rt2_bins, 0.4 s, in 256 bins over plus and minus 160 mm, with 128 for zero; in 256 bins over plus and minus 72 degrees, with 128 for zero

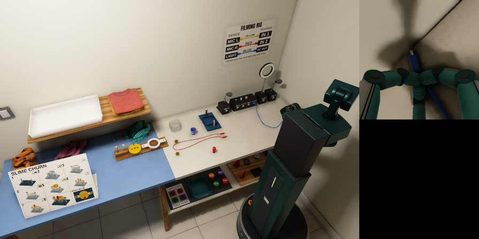R 441 500 811, 59 17 -79, -76 -22 -61, 0, tips 0 -6 138, 9 5 139, -7 4 139. Base. Camera -987 -592 2196, 26 69 -68, 93 -37 -2

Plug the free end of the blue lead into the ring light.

0 96 120 129 128 128 148 248 128 136 120 113 119 114 143 119 114 128 128 128
